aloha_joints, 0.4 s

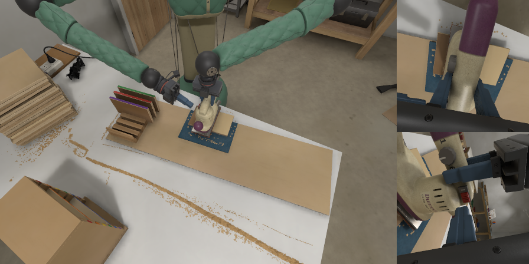R joints 95 50 -125 116 -57 -23 -130, 771 -91 972, 60 77 -22, 14 18 97, 0. L joints 92 26 -102 100 -91 79 -131, 752 -13 960, 1 1 -100, 43 90 1, 34. Torso joints 718. Base. Camera 1306 -76 1669, -49 1 -87, 8 100 -3
[1.602, 0.455, -1.783, 1.754, -1.597, 1.373, -2.281, 0.31, 1.651, 0.870, -2.179, 2.021, -0.986, -0.394, -2.269, 0.00, 0.718, 0.000, 0.000, 0.000]

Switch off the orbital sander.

[1.593, 0.444, -1.784, 1.754, -1.597, 1.369, -2.271, 0.22, 1.646, 0.891, -2.175, 2.029, -1.005, -0.384, -2.263, 0.00, 0.718, 0.000, 0.000, 0.000]
